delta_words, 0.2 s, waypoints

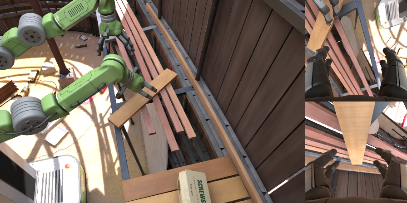R -42 713 645, 36 84 41, -75 0 66, 94, tips 18 -55 147, 18 55 147, -18 55 147, -18 -55 147. L -166 630 794, 7 99 -9, -99 8 11, 126, tips 18 74 147, 18 -74 147, -18 -74 147, -18 74 147. Camera 1786, 0 78 62, 100 0 0

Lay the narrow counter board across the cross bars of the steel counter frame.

R near 1 tipaway 0 open 1t500500501i500500500m500500500r500500500 L right 0
